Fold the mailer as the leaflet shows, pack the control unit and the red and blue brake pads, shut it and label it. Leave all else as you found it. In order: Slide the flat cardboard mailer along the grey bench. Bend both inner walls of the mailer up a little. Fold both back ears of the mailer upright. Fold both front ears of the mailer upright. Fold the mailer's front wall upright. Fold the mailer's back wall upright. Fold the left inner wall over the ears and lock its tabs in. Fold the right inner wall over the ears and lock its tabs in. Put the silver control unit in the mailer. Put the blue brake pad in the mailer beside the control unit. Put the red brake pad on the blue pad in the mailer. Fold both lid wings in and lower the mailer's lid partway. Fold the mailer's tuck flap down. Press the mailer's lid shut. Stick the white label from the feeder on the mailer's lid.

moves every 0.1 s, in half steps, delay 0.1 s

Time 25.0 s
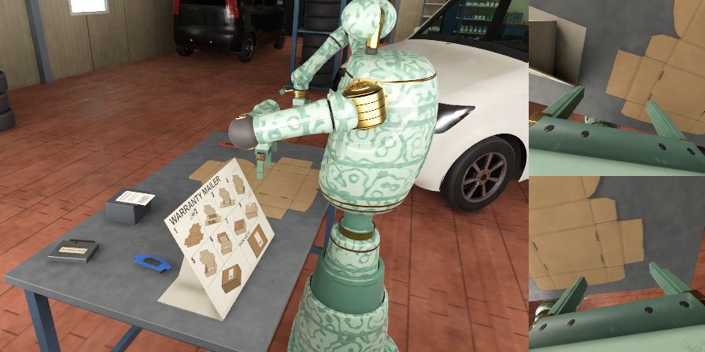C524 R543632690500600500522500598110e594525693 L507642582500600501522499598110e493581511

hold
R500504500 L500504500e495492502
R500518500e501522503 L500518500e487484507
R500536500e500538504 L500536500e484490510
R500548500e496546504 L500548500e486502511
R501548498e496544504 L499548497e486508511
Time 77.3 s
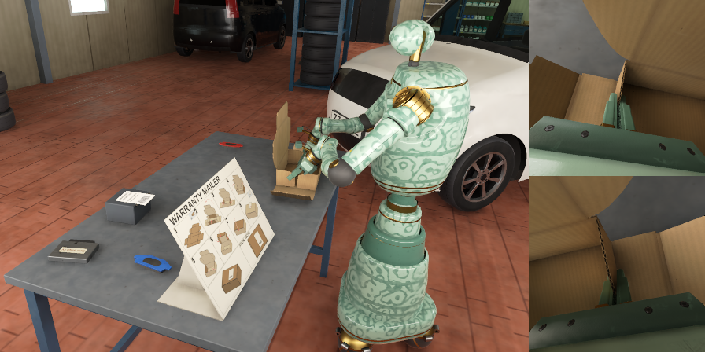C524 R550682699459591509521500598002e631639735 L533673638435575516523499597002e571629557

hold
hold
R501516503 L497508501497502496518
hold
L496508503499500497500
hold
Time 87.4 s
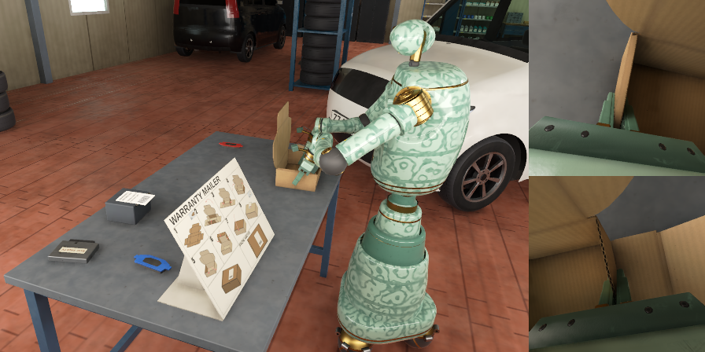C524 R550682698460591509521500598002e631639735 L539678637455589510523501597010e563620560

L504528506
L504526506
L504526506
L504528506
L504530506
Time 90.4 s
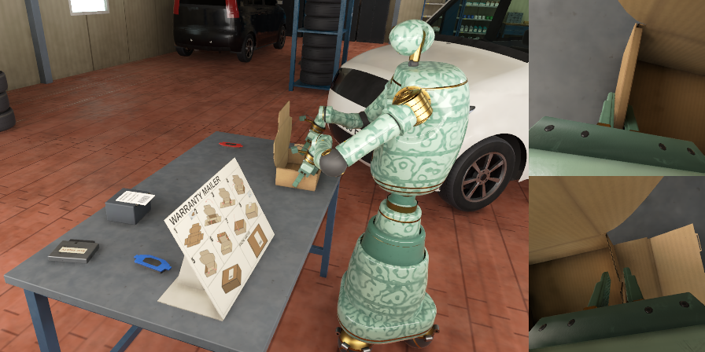C524 R552666700459591507522502598025e630637737 L539680637456589509523501597009e564621561

R529454564473498487500
R530480575468496484500
R530492580465496485500e556466553
R528496579467496486500e554472540
R525502575466494487500e547476530
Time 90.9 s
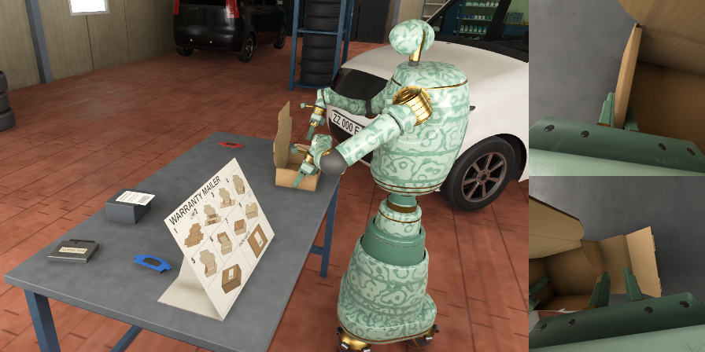C524 R560657718471594480521526594025e640627753 L539680637456590509523501597009e564621560

R522508572464494491500e538482521
R520514568465496494500e528490512
R517520564464494496500e513496504
R513528558464494496500e501504498
R513536551466494496500
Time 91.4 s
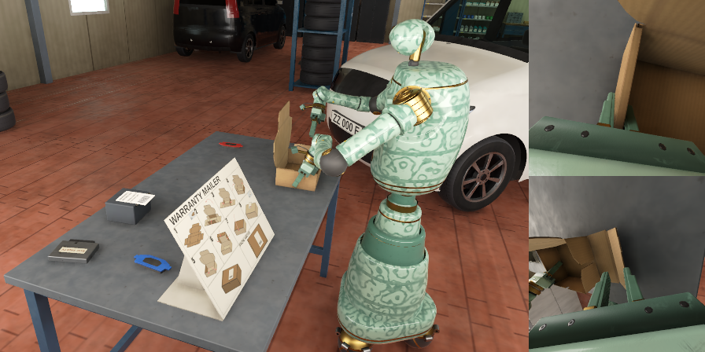C524 R566660737479582447518556581025e649622758 L539680637456589509523501597009e564621560

R508548538470494498500
R506554523474494498500
R504542511483496498500
R502524505492498498500
hold
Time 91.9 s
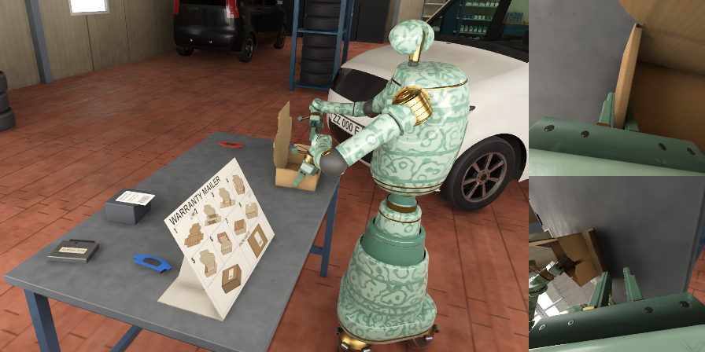C524 R567672745483567428515574565025e642626755 L539680637456590509523501597009e564621560

R502504501
hold
hold
R496532480497500501475
R492560458492502503500
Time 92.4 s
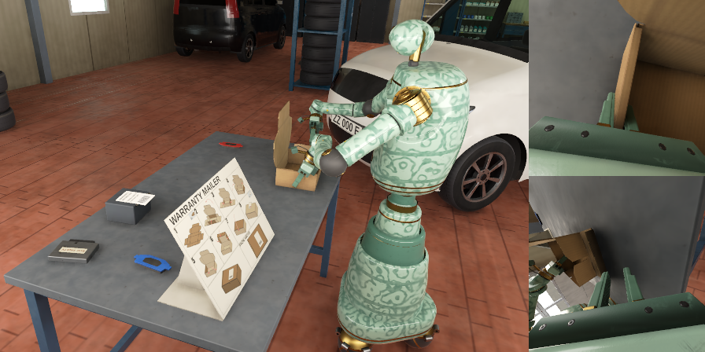C524 R567673745483567427515575565025e641626754 L539680637456590509523501597009e564621560

R488544443
R486514435
R487502436
R487498442
R489494454497500501500
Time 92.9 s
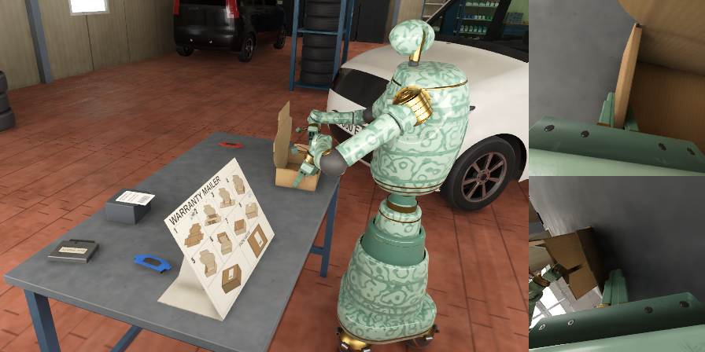C524 R564681729482564425515577562000e641633747 L539680637456590509523501597009e564621560

R492488462492500503500
R496484473490500502500e499510488
R496480482490500502500
R498480486492500503500
R499480488495500502500
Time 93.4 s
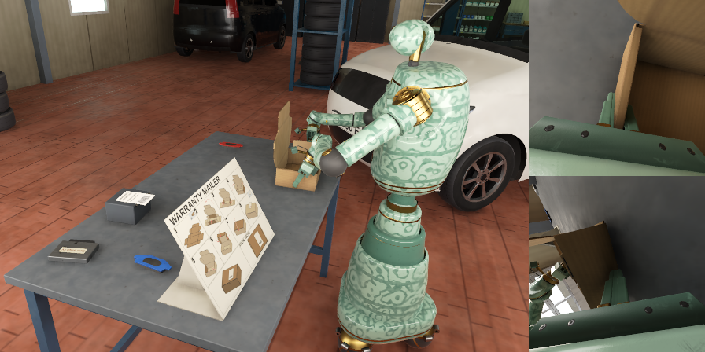C524 R562677721481559421513581557000e641635745 L539680637456590509523501597009e564621560

R499488493
hold
hold
R498490490495500502540
R496482482490500502540
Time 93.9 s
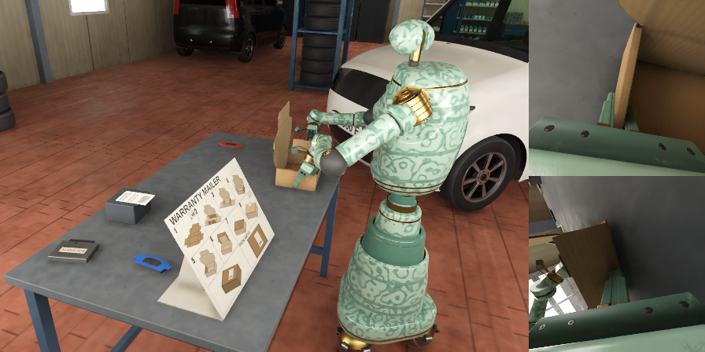C524 R561675720481557420513582556000e642635745 L539680637456590509523501597009e564621560

R494480472489500504536
R491478464489500504500
R489472454493500501500
R488468447
R488470447
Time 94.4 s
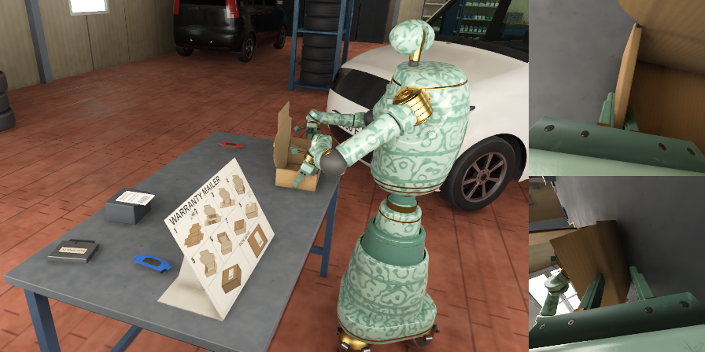C524 R559668710480550416511587549045e641636744 L539680637457590509523501597009e564621560

R489474450
R489482454510500498500
R491492460522500496500e485500495
R495500470530500495500e481496497
R496506480533498492500e479490503
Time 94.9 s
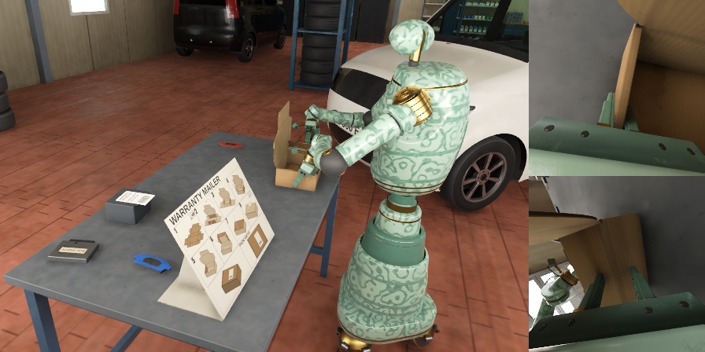C524 R556664698481560422514580558045e639637742 L539680637456590509523501597009e564621560

R498510490534500490500
R499514493535500493500
R499516493535500493500
R500516496533500492500
R499514497528502498500
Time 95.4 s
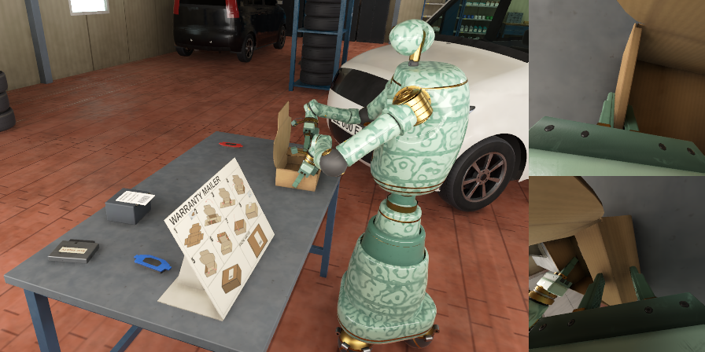C524 R555667695487583446519556581045e633634743 L539680637457590509523501597009e564621560

R499512497522504504500
R498512499521506508500
R498512499519506507500
R498512499519504507500
R500512500519504507500
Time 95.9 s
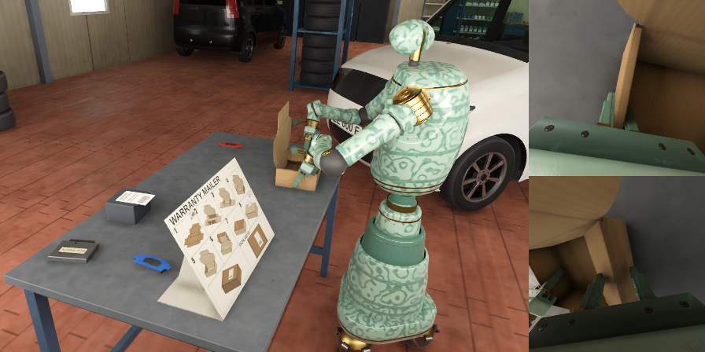C524 R555669695480592465521539590045e631633743 L539680637457590509523501597009e564621560

R499510502517504506500
R499510502517502506500
R499512502519502507500
R500512504520504510500
R499510506520502510500
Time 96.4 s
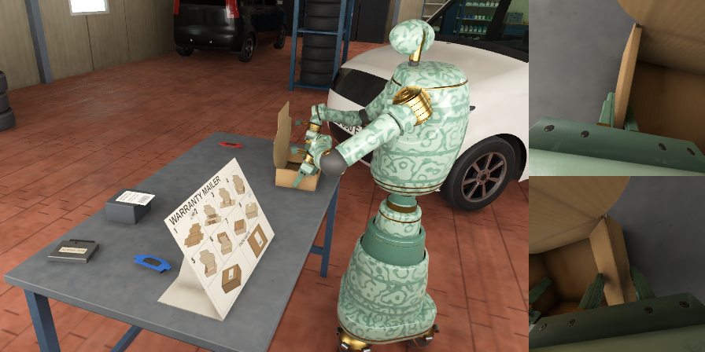C524 R554672695473594482522525594045e631635741 L539680637457590509523501597009e564621560

R499510506520502510500
R501516507524502510500
R500520509530502513500
R500518509526502515500
R502512510522500513500
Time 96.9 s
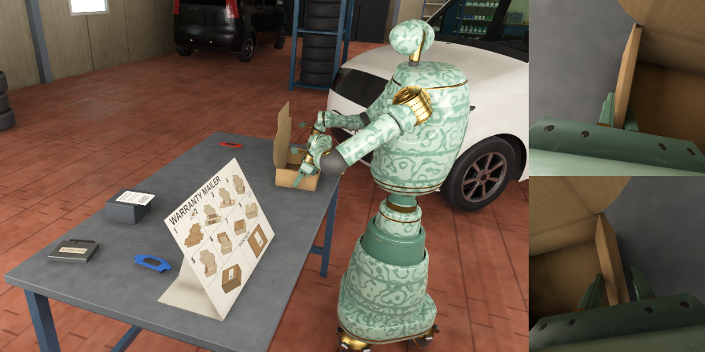C524 R554676696462592504523505597046e632638738 L539680637457590509523501597009e564621560

R502510510516500508500
R503508508509500504500
R501506507506500501500
R502504505
hold
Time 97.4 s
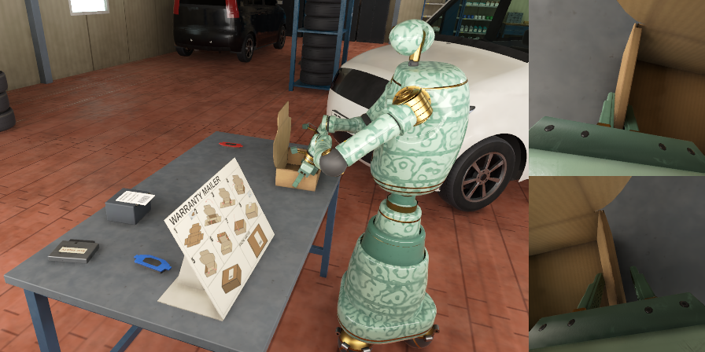C524 R554677697456589513522497597046e634639736 L539680637457590509523502597009e564621561

hold
hold
R501504503501500498462
R501506503
hold
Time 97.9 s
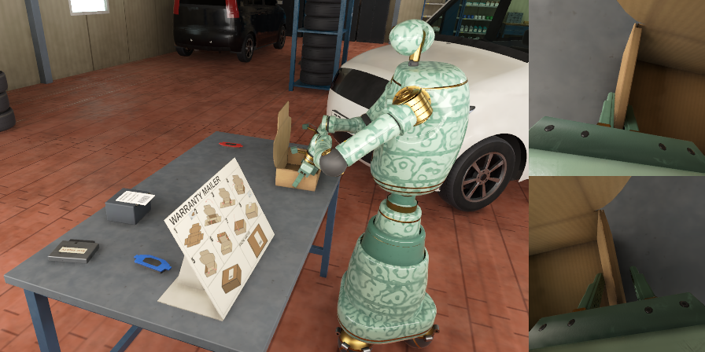C524 R554677697456589513523497597046e634639736 L539680637457590509523501597009e564621561

R502504505
hold
hold
hold
hold
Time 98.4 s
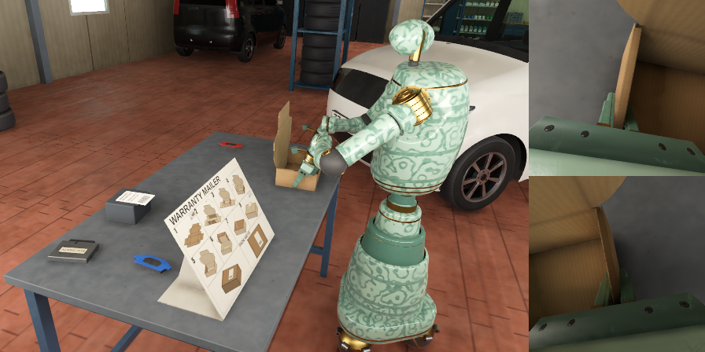C524 R554678698456589512522498597011e634639737 L539680637456589509523501597009e564621560

hold
R501498503504502500497
hold
R500504500
R498510499
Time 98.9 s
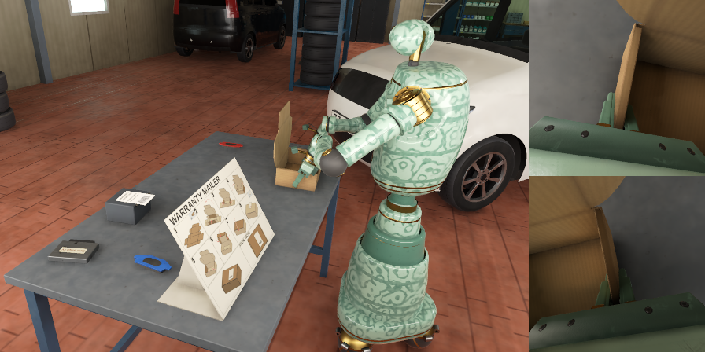C524 R554678698456589512523498597009e634639737 L539680637456589510523501597009e564621560

R498514499
R499520497
R500522496
R500524496
R502526496
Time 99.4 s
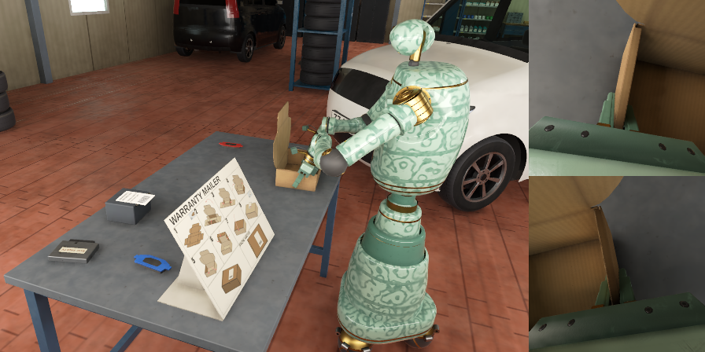C524 R554680698455589511522499597009e634639736 L539681637457590509523501597009e564621560

R503528495
R503530495
R503532495
R502532496506500496500
R497500501500500500500 L497500501500500500500
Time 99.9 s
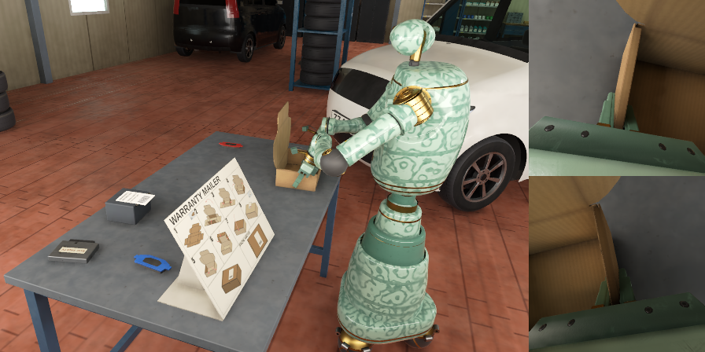C524 R554680697456589511522498598010e634639736 L540681637457590509523501597009e564621560

hold
hold
hold
hold
R500506500 L503504499
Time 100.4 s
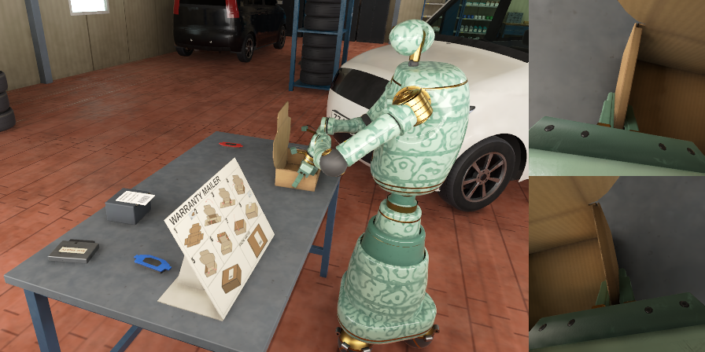C524 R553680697456589510522500598009e634639736 L539681637458590509523501597009e564621560

R500512500 L503506499
R500516500
R502520501
R502522501
R502524501
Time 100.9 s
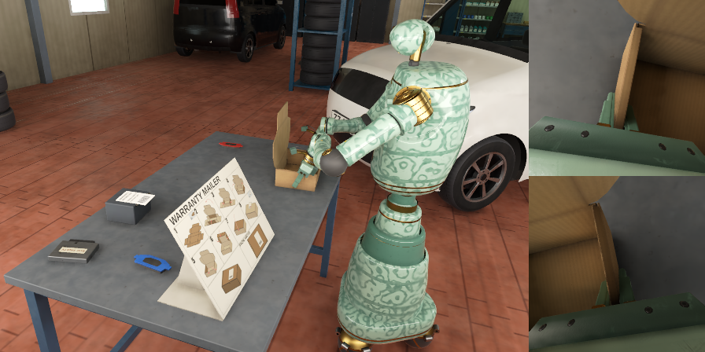C524 R553680697457590510522500598009e634639736 L539681637458590509522501597009e564621560

hold
hold
hold
hold
hold
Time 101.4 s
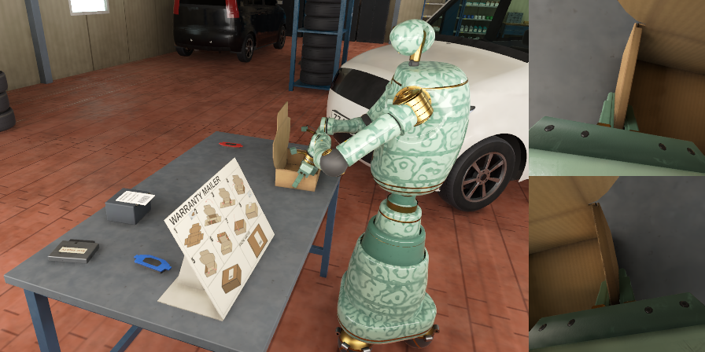C524 R553680697457590510522499598009e634639736 L539681637458590509522501597009e564621560

hold
hold
hold
R503524499505502503500
R504524497510502503500
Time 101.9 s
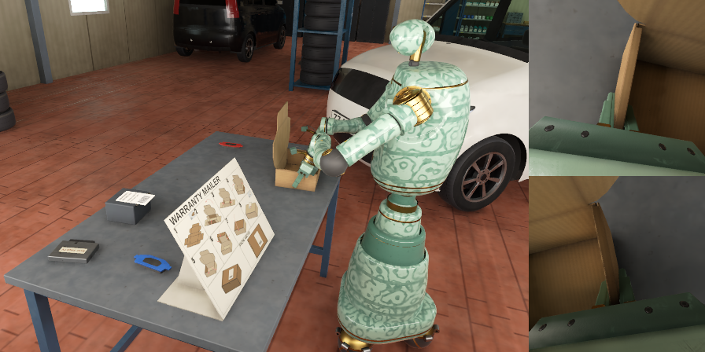C524 R553680697457590510522499598009e634640736 L539681637458590509522501597009e564621560

R504524500513502502500
R504524502515504501500
R505524503518504500500
R504526504520504501508
R505526507521504499500
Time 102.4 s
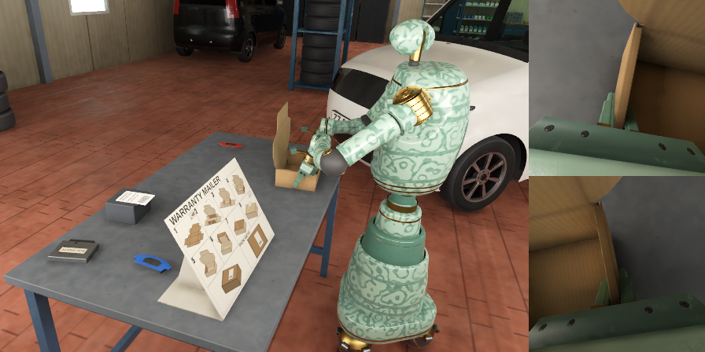C524 R553681698457589514521495598011e633640735 L539681637458590509522501597009e564621560

R505524507521506499508
R505524507518506500508
R504524504513504502508
R504524504511504501508
R504524504510504503508
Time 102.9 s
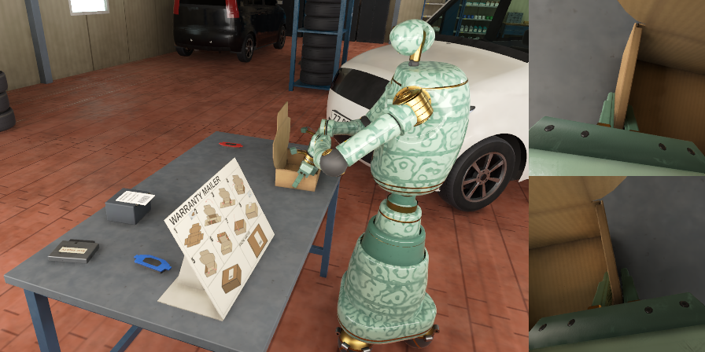C524 R554681698459589520521488597017e632641733 L539681637458590509523501597009e564621560

hold
R504524504508504502508
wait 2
R504526504
R504528504
hold
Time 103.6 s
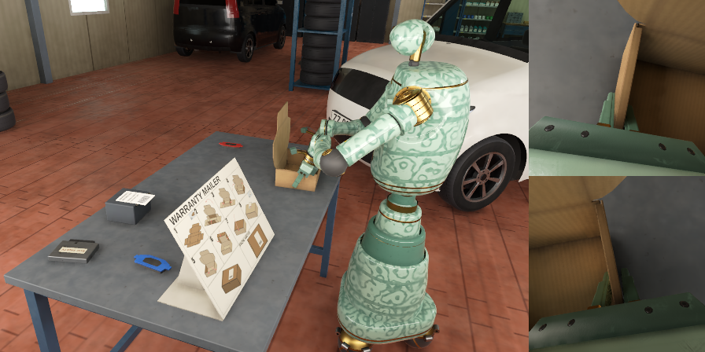C524 R554681698459589521522487597017e632641732 L539681637458590509523501597009e564621560

R504528504
hold
hold
R504528504
R504518502500504504540 L499502502498502504540
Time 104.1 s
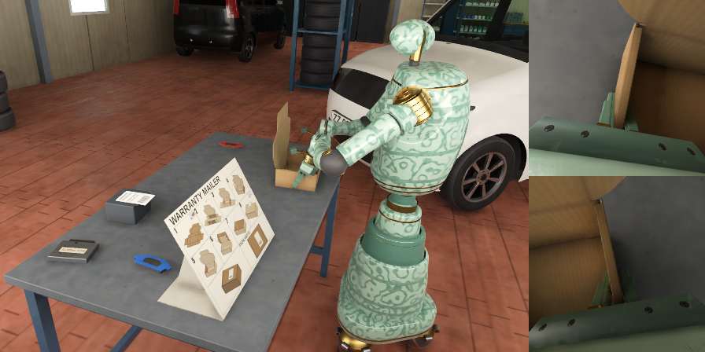C524 R554681698459589521522487597017e632641732 L539681637458590509523501597009e564621560

R504502497489504508540 L498496504495502506540
R502486496487502509540 L497488505494502508540
R500478500494500508510 L500480504495500506540
R500482500e498492508 L500482500496500504540
L498492499498500504540
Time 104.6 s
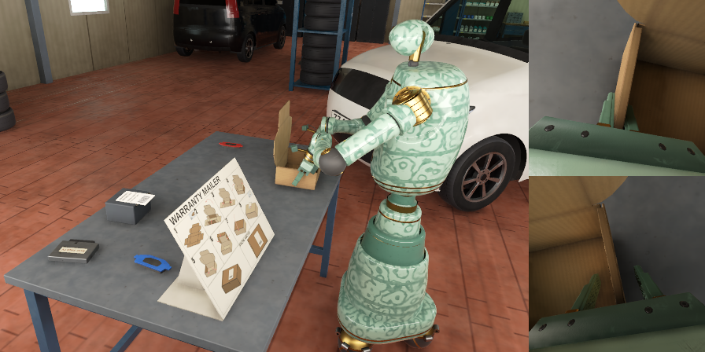C524 R554678698457589514523496597060e634641735 L539678638456589507523503597009e563621561

R500498500 L500500500499500502524
L502500501500500500500
hold
L501500498
hold
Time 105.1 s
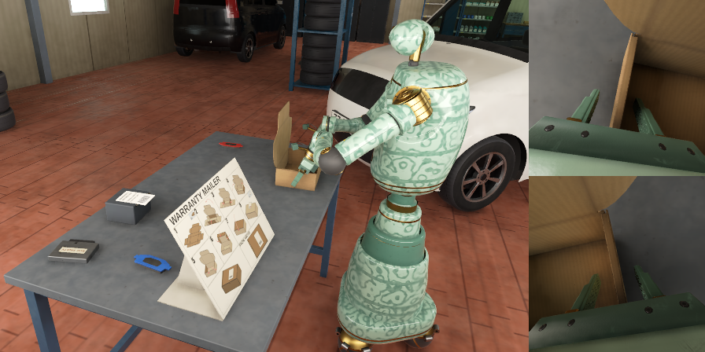C524 R554677698456588514523496597060e634640735 L539677638455589507523504597060e563620562

hold
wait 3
R501500498 L500502500
R499500497
hold
hold
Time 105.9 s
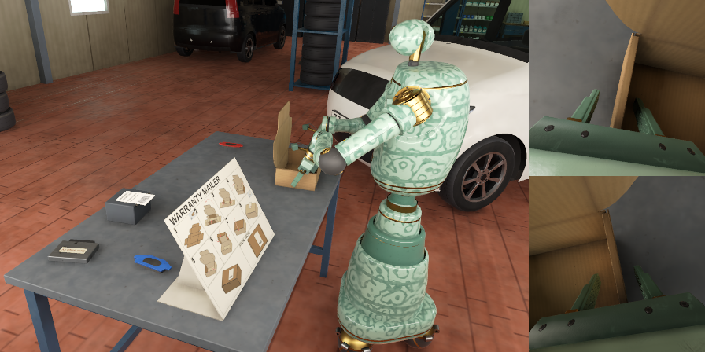C524 R554678698456588514523496597060e634640735 L539677637455589507523504597060e563620562

hold
R502458501498502499500 L500458500501500498500
R503416504496502496500 L501416503503500495500
R502402501494500495500 L501402503503500495500e473450496
R502410501495500497500 L499402502503500495500
R501442503 L502400496502498492500
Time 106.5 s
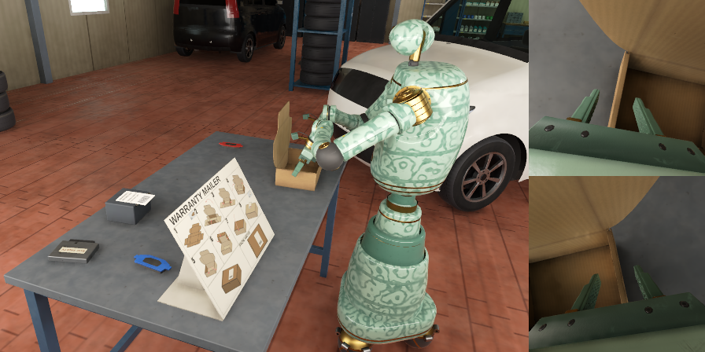C524 R554663698457590512524498597060e630638735 L539663638457590509524502597060e559614561

L504398491499496488500
R500496500 L504398488499496488500
L504396487498496490500
L505396485496496489500
L504396487497496487500
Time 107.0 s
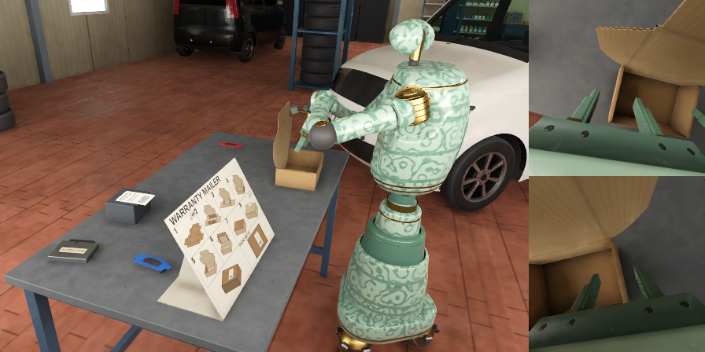C524 R554656698458590511524499597060e627637735 L540635635465593508521499598060e552595560

L505398485497496487500
R500498500 L507398481496498491500e498414495
L510398476493502492500e504418493
L512398472491506491500e510416489
L513398470488506492500e515410492
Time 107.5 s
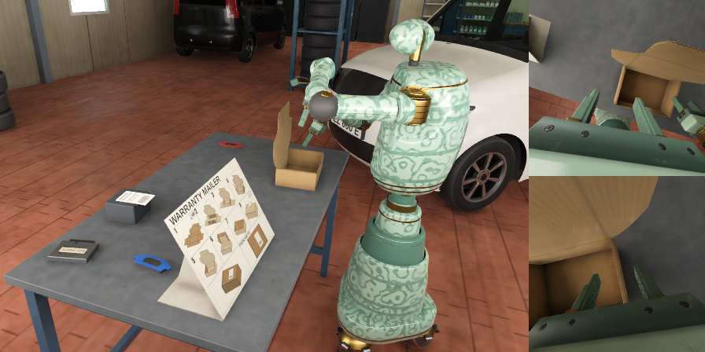C524 R554656698458590511524499597060e627637735 L542604630474597504521502598060e551566557

L513398469488506492500e522412491
R503498499 L513400469488508492500e530410490
L513408470490508493500e540404487
L509440482
L504480493498500499500
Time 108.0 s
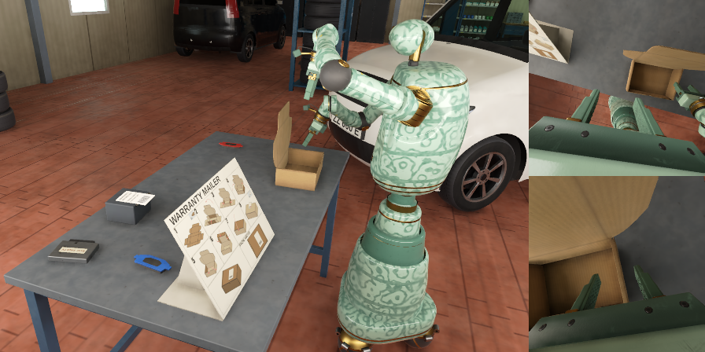C524 R554655698458590511524499597060e627637735 L545580622480598497528509596060e558546555

L498498499
hold
R500496500 L503498499
Re491500504 Le502498501
Re486508506 Le503502504
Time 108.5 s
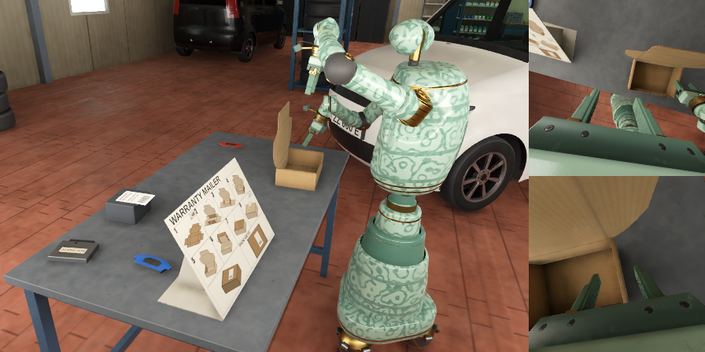C524 R554655698458590511524499597060e627637735 L546578622481598496528510595060e559543554

R500498500e482516504 L500498500e503506504
Re478520504 Le504508504
Re473520509 Le509502504
R502500501e472516511 L500498500e522486500
Re476510513 L500500500e532472498
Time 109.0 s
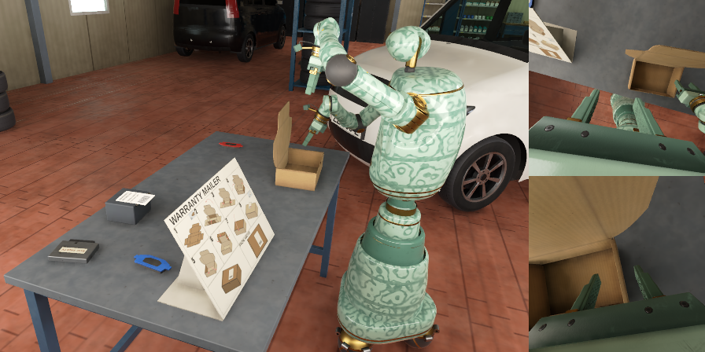C524 R554655698458590511524499597060e620642738 L546578621481598496528510595060e562544555

R500500500e481506511 Le535470497
R501502498499500497500e488502505
hold
R500500500
hold
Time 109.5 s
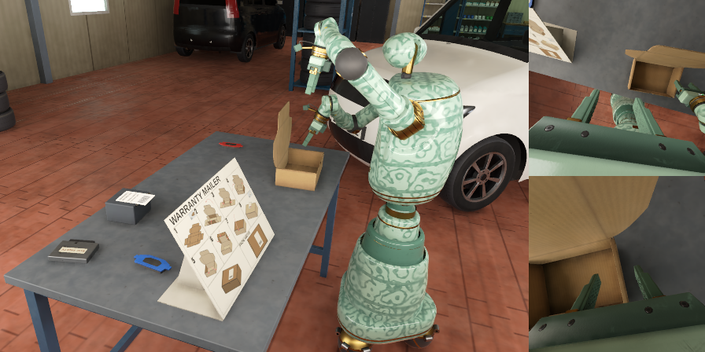C524 R554655698458590511524499597060e618643739 L546578622481598496528510595060e567540554

hold
L500500500
B500504497
B499512493
B499521489
B499529484
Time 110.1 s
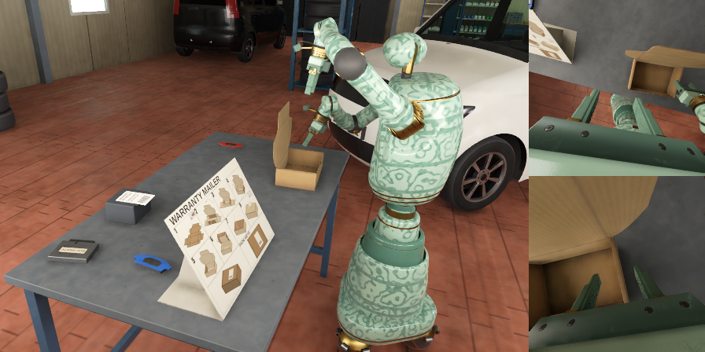C524 R554655698459590511525499597060e618643737 L545578621481598496529510595060e565540553

B499537480
B499543477
B499547474
B498551472
B498554470
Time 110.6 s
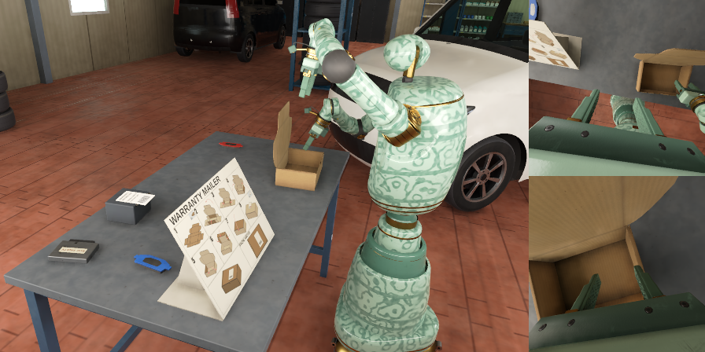C524 R555655683460590515533499594060e622643714 L539578607480598498538510592060e551540536

B499555470
B499554471
R500500500 B498552472
B498549474
B499544476
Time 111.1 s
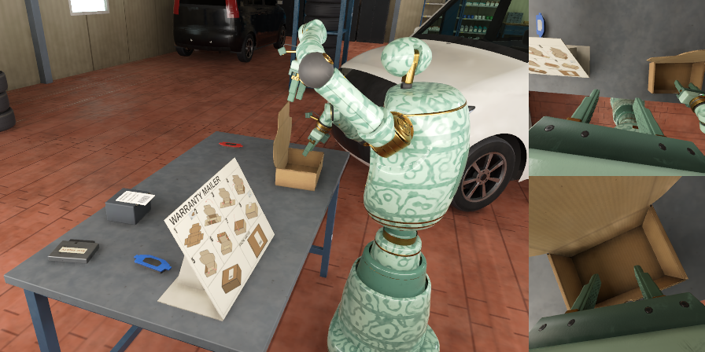C524 R553655666462590519543499590060e624643694 L530578593480598500547510588060e537540523

B499537479
B499530484
B499522488
B499514493
B500506497
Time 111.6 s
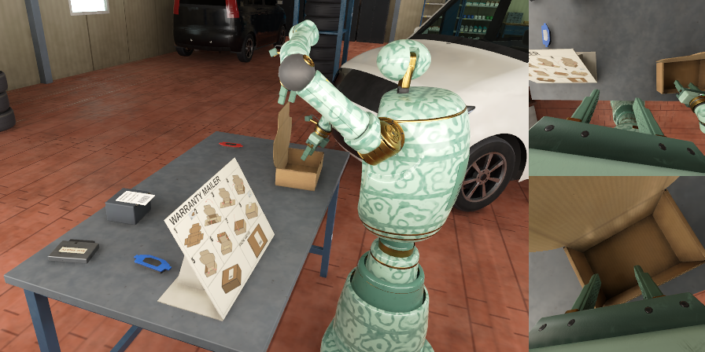C524 R552655655463590522549499587060e624643678 L523578584480598501553509584060e524540513

B500506497
B501513493
B502522488
B503531484
B504539479
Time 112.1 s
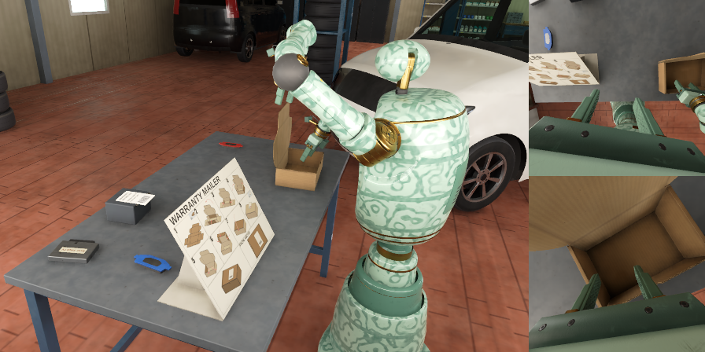C524 R551655652464590523551499586060e623643672 L520578581480598502556510583060e519540510

B505545475
B506551473
B506556471
B506558469
B507559468
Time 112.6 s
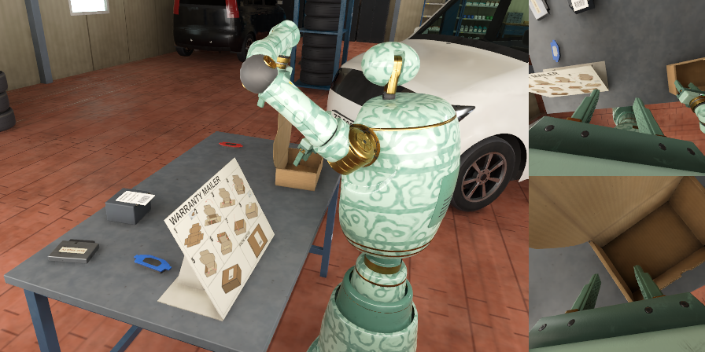C524 R543655638466590526560499580060e617643651 L505578571480598504563510577060e498540500

B507559469
B506558470
B506555471
B506550473
B505544477
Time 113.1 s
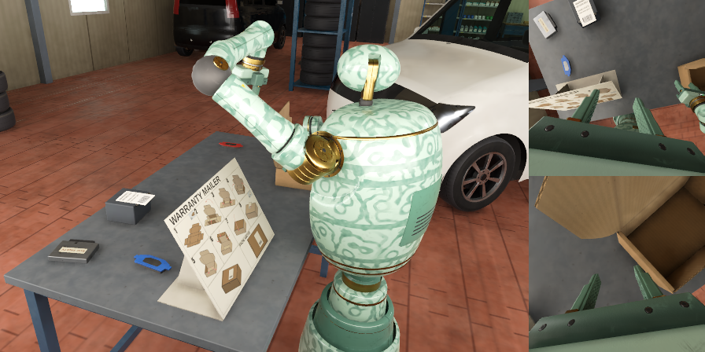C524 R532655623469590530569499573060e608643627 L487578560481598506572510569060e471540491

B504537481
B503529485
B502521489
B501512494
hold
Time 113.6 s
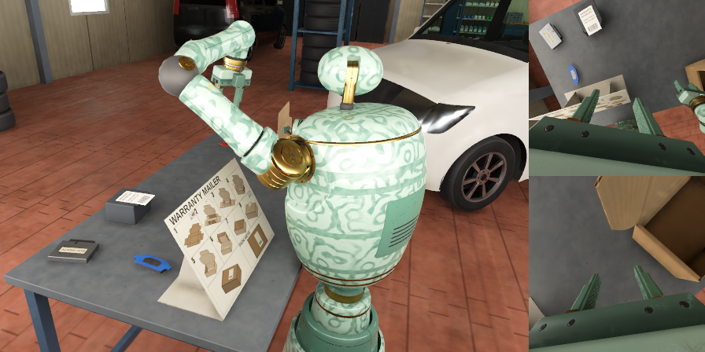C524 R525655614472590532574499568060e600643614 L475578555482598507577509564060e455540488

hold
hold
hold
hold
hold
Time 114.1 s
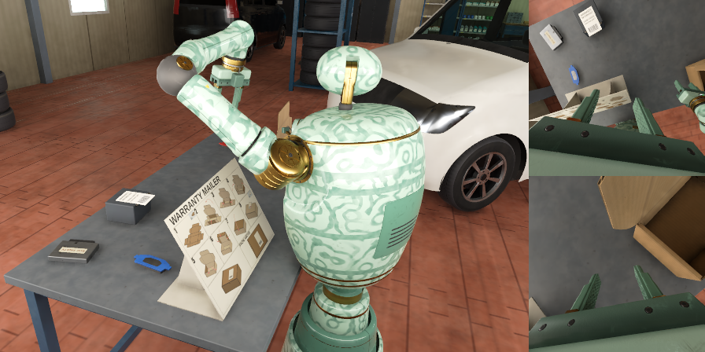C524 R524655614472590532574499568060e600643613 L475578555482598507577510563060e454540488

hold
L458518495501490507540
L415536491503478513540
L400542490504476515535
L399540492504476515500
